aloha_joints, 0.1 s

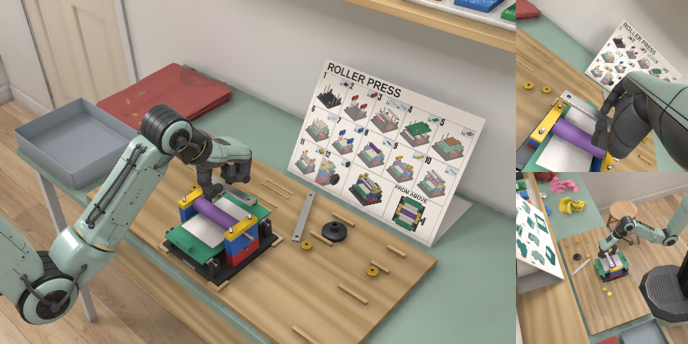R joints -6 11 120 4 -92 -5, 597 87 167, 3 0 -100, 98 22 3, 5, tips 22 39 128, 24 71 131, 8 54 76, -13 52 67. Torso joints 675. Base. Camera 174 -765 965, 40 67 -62, 84 -54 -4
[-0.106, 0.187, 2.102, 0.063, -1.612, -0.091, 0.04, 0.022, 0.039, 0.128, 0.024, 0.071, 0.131, 0.008, 0.054, 0.076, -0.013, 0.052, 0.067, 0.675, 0.000, 0.000, 0.000]

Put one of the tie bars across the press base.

[-0.100, 0.162, 2.070, 0.088, -1.561, -0.109, 0.00, 0.022, 0.045, 0.126, 0.025, 0.064, 0.128, 0.008, 0.053, 0.077, -0.013, 0.052, 0.067, 0.675, 0.000, 0.000, 0.000]
